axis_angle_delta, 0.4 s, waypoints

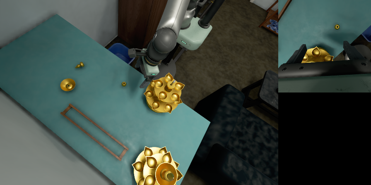R 650 67 235, 16 -14 -98, -67 -74 0, 98. Camera 968 186 808, -39 -12 -91, -58 80 15

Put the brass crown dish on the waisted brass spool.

position: 7.6 -13.0 -0.1; rotation: -0.67 -0.74 -0.09 10.4
